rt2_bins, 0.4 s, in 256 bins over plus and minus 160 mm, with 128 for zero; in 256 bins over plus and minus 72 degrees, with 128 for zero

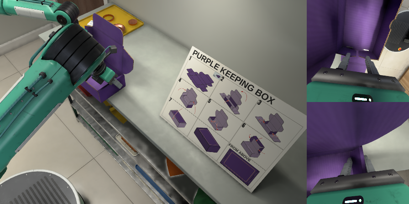R 646 -46 38, 44 -10 -89, 3 -99 12, 38. L 610 154 78, -1 0 -100, -100 -4 1, 49. Base. Camera 267 -668 802, 43 45 -78, 72 -69 0

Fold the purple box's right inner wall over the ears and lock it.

0 128 123 127 128 125 128 194 128 128 128 128 128 128 139 128 128 128
